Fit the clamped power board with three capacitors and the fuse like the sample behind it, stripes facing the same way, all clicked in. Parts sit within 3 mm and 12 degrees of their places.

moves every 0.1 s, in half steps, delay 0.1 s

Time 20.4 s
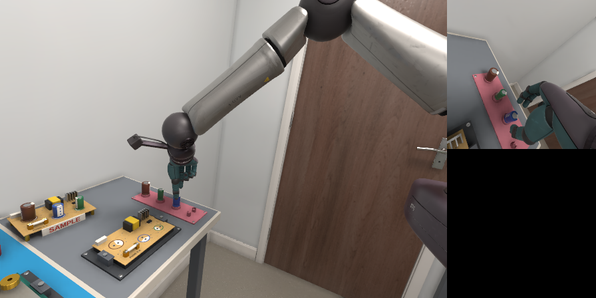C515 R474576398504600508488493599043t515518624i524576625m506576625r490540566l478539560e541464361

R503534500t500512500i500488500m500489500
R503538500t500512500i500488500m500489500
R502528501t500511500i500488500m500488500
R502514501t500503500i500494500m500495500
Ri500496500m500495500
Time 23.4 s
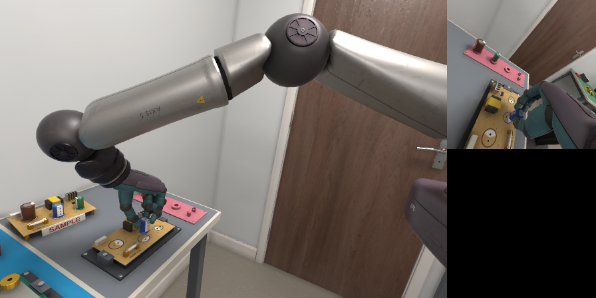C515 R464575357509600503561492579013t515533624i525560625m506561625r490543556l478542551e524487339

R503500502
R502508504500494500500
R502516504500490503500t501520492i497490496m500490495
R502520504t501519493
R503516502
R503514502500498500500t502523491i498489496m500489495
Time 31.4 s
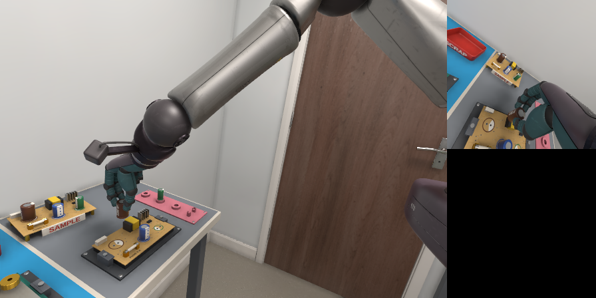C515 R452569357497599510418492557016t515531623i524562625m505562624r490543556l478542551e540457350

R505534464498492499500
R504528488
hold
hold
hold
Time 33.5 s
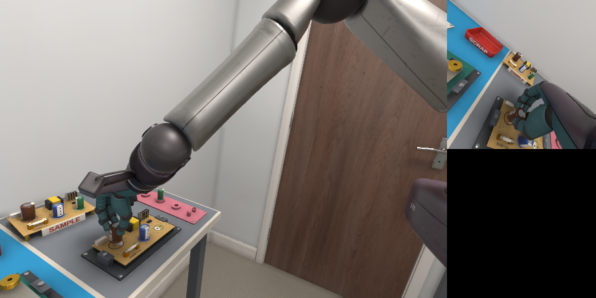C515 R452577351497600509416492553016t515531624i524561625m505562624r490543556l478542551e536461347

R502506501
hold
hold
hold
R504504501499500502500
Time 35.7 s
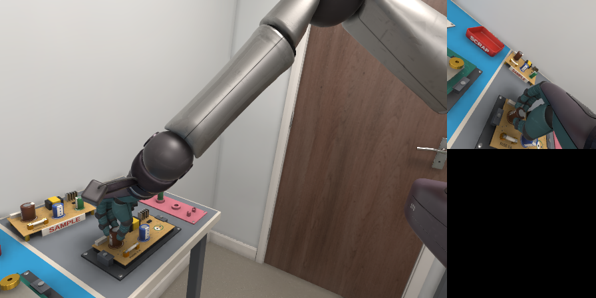C515 R453579350495599509416491553016t515531623i524561625m505563625r490543556l478542551e536462346

Rt502515495i498493498m501493497
R502500501t499500500i499500500m500499500
R502498501t500498500i500502500m500502500
R503494502t500496500i500504500m499504500
R504474505t500490500i500511500m500511500r500499502l500499501
R506454515500498500500t500489500i500512500m501511500r501496503l500500503
R509446544500484500500t500493500i500508500m501507500r500499505l500499503
R514452578500464500500i500502500m501502500r500499504l501498505
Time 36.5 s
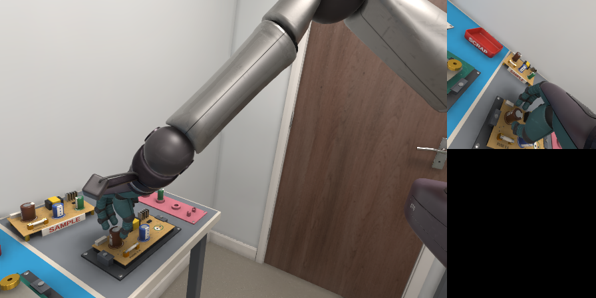C515 R453576351495599509416491553036t515522624i524572625m505573625r490542557l478541552e537460347

R518468596500444500500t500500501r500502505l501499503
R519482599500430500500r500499505l500500503
R518492590500422500500r500499504l500500502
R518498586500420500500
R520500584500418500500r500500501l501500501
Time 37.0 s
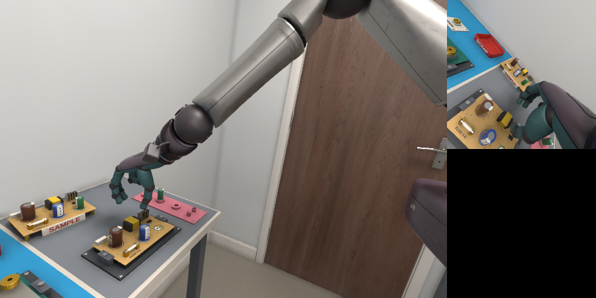C515 R455570368492599507402491518040t515519624i524574625m506575625r490540565l478540557e546455359

R519500582500418500500l501500501
R519498582500418500500
R519500582500418500500
R518500583500418500500l500499501
R520500584500418500500
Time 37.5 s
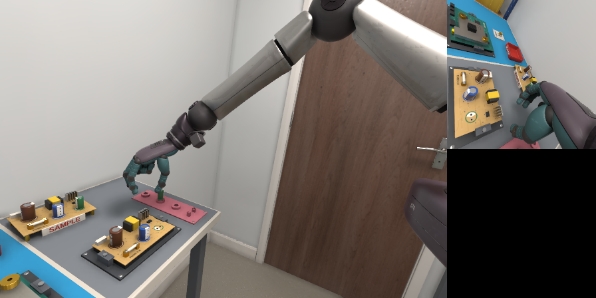C515 R458570385489599503408491462040t515519625i524574625m506575625r490540566l479540559e549463371

R520504590501424498500
R521510593500434497500
R520522577500452497500
R516532552498472499500
R510528527500486500500
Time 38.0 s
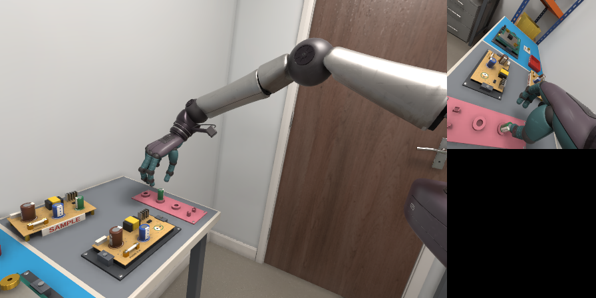C515 R460571401490599498436492424040t515519625i524574625m506575625r490540566l478539560e546486381

R506516512
hold
hold
hold
hold
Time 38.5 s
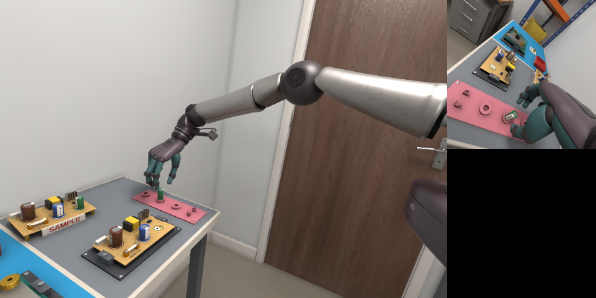C515 R462576406491600497443492418040t515519625i524574625m506575625r490540566l478539560e545495382

hold
R502498497
R501498496
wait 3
R502516497t500504500i500497500m500497500
R502534497t500512500i500488500m500489500
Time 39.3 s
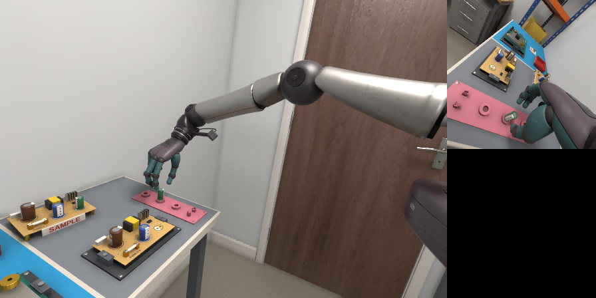C515 R462576406491600497443492418040t515519625i524574625m506575625r490540566l478539560e545494382

R502538497t500512500m500489500
R502528497t500512500i499488500m500489500
R501514498t500503499i499499500m500499500
Rt501512496i499494498m500495498r500500498l501501498
R501502498t500499500i500496500m500496500r500500501l501500500
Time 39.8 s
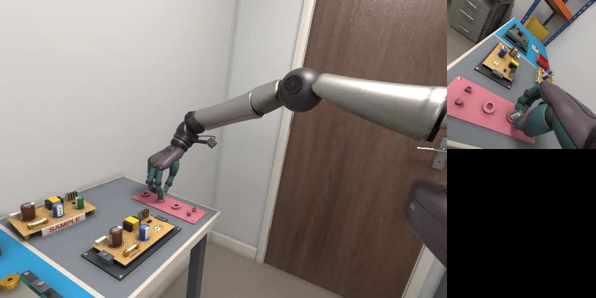C515 R462581406491600497443492418014t515533625i524561626m506562625r490540566l478539560e544498382

Rt500497501i500500501m500499501r500500501
R502496497t501507498i499497499m500497499r500500499l500501500
R504490498t502521492i498493496m500494496r500500497l500500498
R503474500t503524490i498490495m500492495
R502458497500504500500m500491496r500500497l501500497
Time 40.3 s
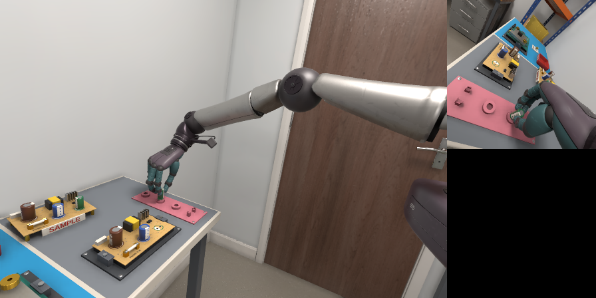C515 R462581405491600497443492418010t515536623i523560625m506561624r490540564l479539558e544498382

R502442487500520500500t502521492i499488496m500489496r500500497
R506436475500542500500t502521491l501501497e524370485
R510442463500562500500t502522491i498487496m499488495r500500497e532350474
R513460455500574500500t502523490l500500498e535358466
R515478454500582500500t502524489i497487495m499487494r500501497l500500498e531380461
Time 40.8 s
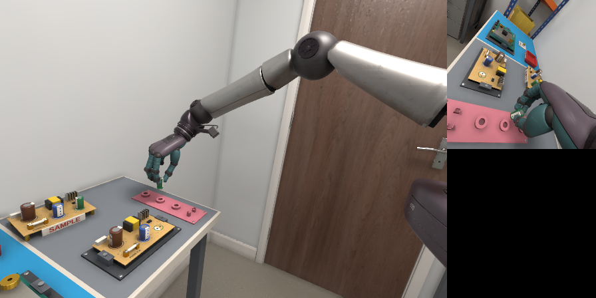C515 R462570402490599499425492434009t515536623i524559625m506561625r490540560l479540554e548480381

R515490454500584500500l500500498
R513496455500586500500r500501498l500501498
R515498456500586500500
R513500455501586498500r499501499
R515500456501586498500
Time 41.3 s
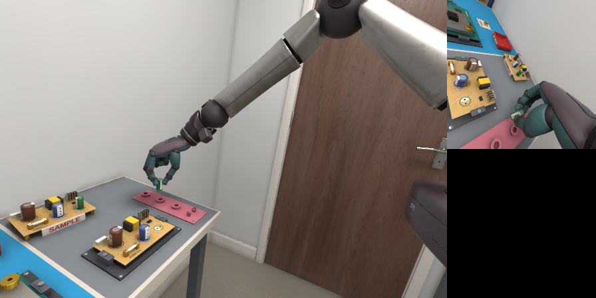C515 R464569393491599504401491488008t515537623i523559625m506561625r490541557l479541552e553459373

R513500455501586498500r499501499l500501499
R514500458501586498500e487480463
R512498457501586498500
R514500458501588498500
R512500457501586498500
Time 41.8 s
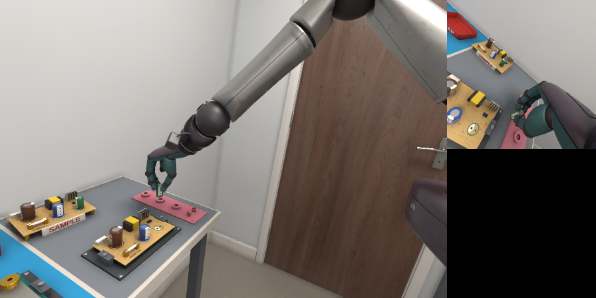C515 R466569384495600508412492547008t515537623i523559625m506561625r490542556l478542551e553453365

R512498457501586498500
R512498454501586498500
R511500451501586498500
R513508442501582498500
R514514438501574498500
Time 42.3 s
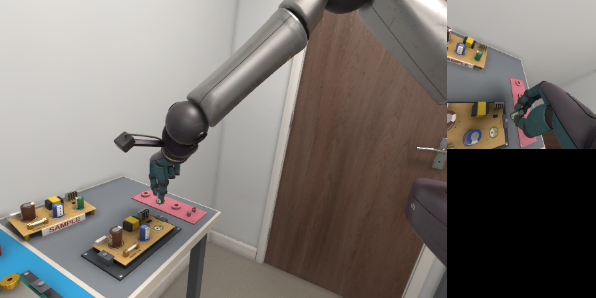C515 R468569375501600509455492589008t515537623i523559625m506561625r490542556l478542551e544454354

R511526451501552498500
R507534470
R506530489500512500500
R503518500
R502506501
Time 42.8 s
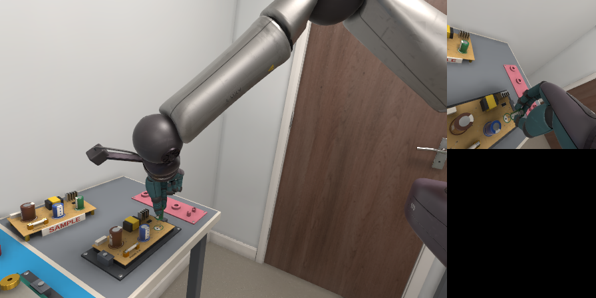C515 R470574367504600509481492598008t515537623i523559625m506561625r490542556l478542551e537461348

hold
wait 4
R502498504
hold
hold
hold
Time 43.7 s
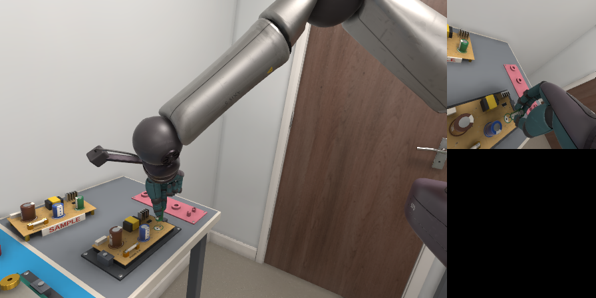C515 R470575368504600509482492598008t515537623i523559625m506561625r490542556l478542551e536462348

hold
R503508500503494500500
R502518497504488501500
R502522497504488501500t501524490i498488495m500487493r500501500
R502520497
R503514500502496501500
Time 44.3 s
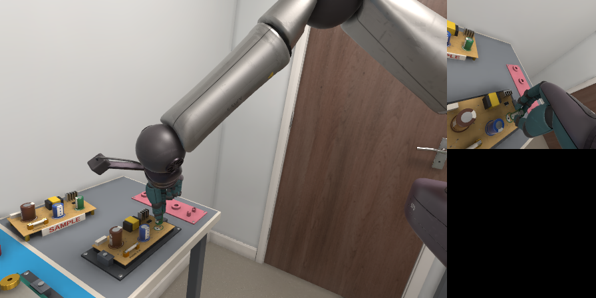C515 R470577367504599511477490597009t515536623i523559625m506561624r490542556l478542551e535463347

R502510501
R503506502
hold
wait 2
R503504502497502500500
R502506504493504502500
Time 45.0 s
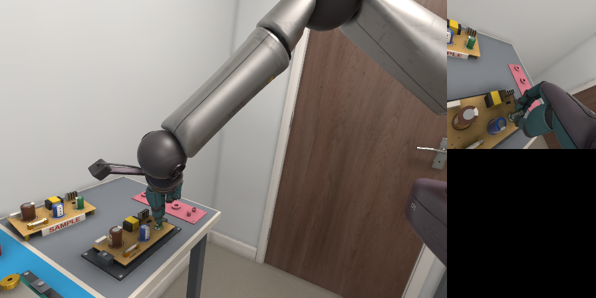C515 R470579367503599512476489596009t515536623i523558625m507560624r490543556l478542551e535464347

R505514504
R506522502
R507528500
R507534500
R507534500t504525489i498488496m499488496
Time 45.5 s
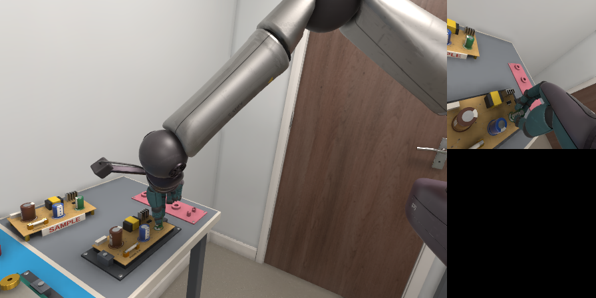C515 R470580368502600509478491597009t515536623i523558624m507561624r490543556l478542551e535464348

R507530500
R504514501
R504504501
R503498502
R503496502
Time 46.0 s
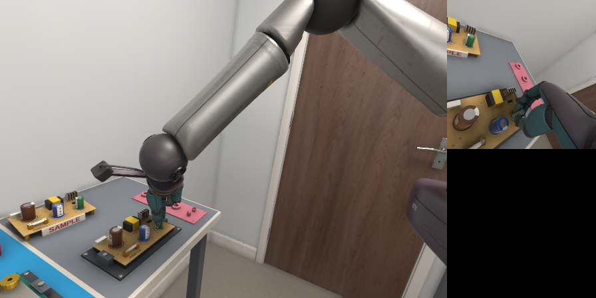C515 R470581367502600509477491597008t515537623i524559625m506561624r490543556l478542551e534465348

R503496502
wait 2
Rt502519493i498491497m500491496
Rt501507498i499497499m500497499
Rt500499500i500501500m500501500
R502494501t500497500i500503500m500503500
R502476501t500496500i500505500m500505500
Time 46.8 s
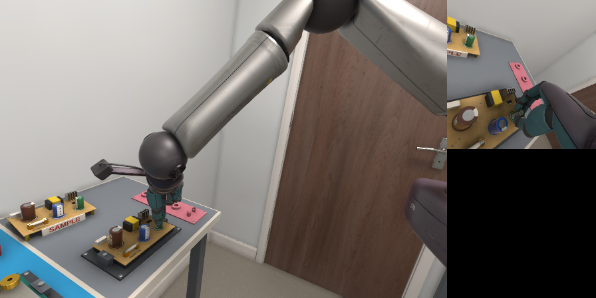C515 R470581368502600509477492597011t515535624i524560625m506562625r490543556l478542551e535465348

R503450500t500482500i501518500m500518500r500499502l500498504
R507418498506490499500t500475500i500523500m500521500r500498506l500499503
R511396496514480501500t500480500i500518500m500516500r500499504l501498506
R522388491524466501500t500490500l501499504
R530392487532458501500r500500502l500500503
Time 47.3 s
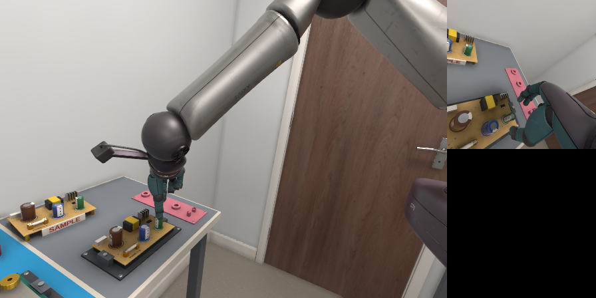C515 R470570368502599512473489596055t515512624i524582625m506583625r490541561l478540554e539457347

R532410487527462500500l500500502
R531432488517474500500r500500502
R522460494510486500500r500500502l501500502
Rr500500502
R506492499r500500502l501500501
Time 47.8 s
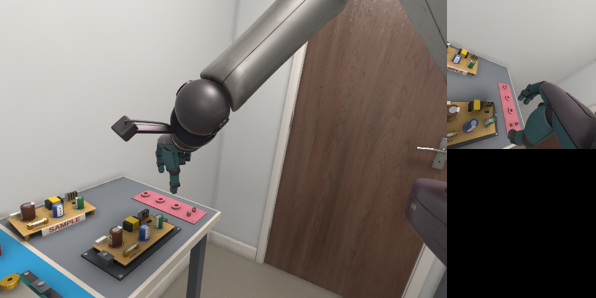C515 R475552366497596527453475585060t515509624i524584625m506584625r490541563l478539558e550443342

hold
Rr500499501
Rr500499501
hold
hold
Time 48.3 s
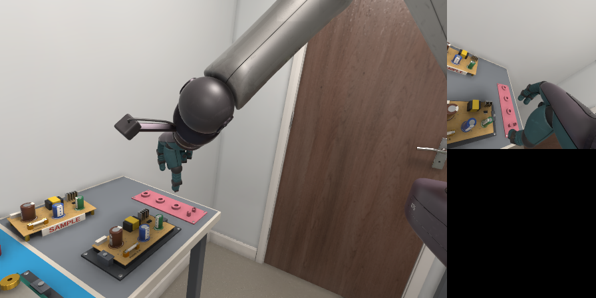C515 R476552366497596528452474584060t515509624i524584625m506584625r490541565l479539559e550443341

hold
hold
hold
hold
hold
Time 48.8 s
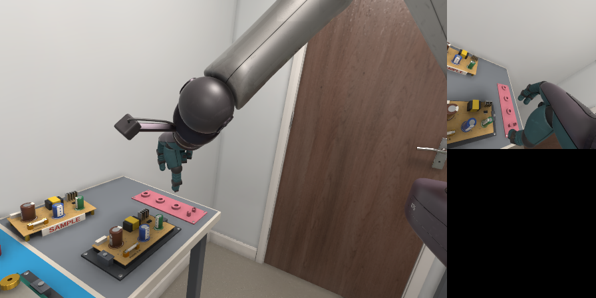C515 R476552365497596528452474584060t515509624i524584625m506584625r490540566l479539559e550443341

done
